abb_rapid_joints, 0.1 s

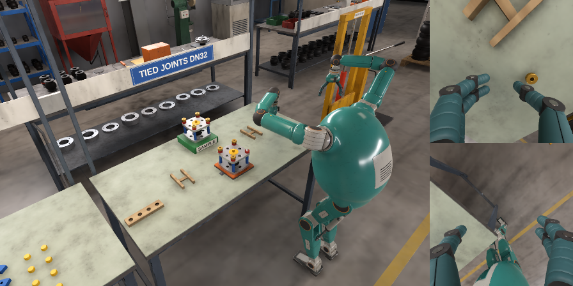R joints 31 122 -3 111 122 -88 156, 367 -412 221, 0 -1 -100, -66 -75 1, 121, tips 0 -70 145, 12 68 146, -12 68 147. L joints 103 31 -67 77 -93 95 24, 523 -7 78, -1 -1 -100, 72 -69 0, 40, tips 0 29 145, 12 -28 146, -12 -28 147. Torso joints 440. Base. Camera -565 1326 1111, 65 -50 -57, -63 -77 -5
T_ROB_R: MoveAbsJ [30.6,122.1,-2.7,110.9,122.1,-87.9,156.3], vmax, fine, tool0;
T_ROB_R: g_MoveTo 120.8;
T_ROB_R: Set_thumb [0.0,-69.8,145.1];
T_ROB_R: Set_index [11.5,68.5,146.4];
T_ROB_R: Set_middle [-11.5,67.9,146.5];
T_ROB_L: MoveAbsJ [102.7,30.8,-67.2,77.4,-92.6,94.5,24.2], vmax, fine, tool0;
T_ROB_L: g_MoveTo 39.8;
T_ROB_L: Set_thumb [0.0,29.0,145.3];
T_ROB_L: Set_index [11.5,-27.8,146.5];
T_ROB_L: Set_middle [-11.5,-28.0,146.9];
Set_torso [439.5];
Set_base [0.0,0.0,0.0];

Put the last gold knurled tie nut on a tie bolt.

T_ROB_R: MoveAbsJ [30.6,122.1,-2.7,110.9,122.2,-87.9,156.3], vmax, fine, tool0;
T_ROB_R: g_MoveTo 120.4;
T_ROB_R: Set_thumb [0.0,-69.4,145.2];
T_ROB_R: Set_index [11.5,67.7,146.6];
T_ROB_R: Set_middle [-11.5,67.6,146.6];
T_ROB_L: MoveAbsJ [105.0,20.1,-68.5,61.3,-94.5,92.0,30.4], vmax, fine, tool0;
T_ROB_L: g_MoveTo 40.2;
T_ROB_L: Set_thumb [0.0,29.6,145.3];
T_ROB_L: Set_index [11.5,-27.6,146.4];
T_ROB_L: Set_middle [-11.5,-28.1,146.8];
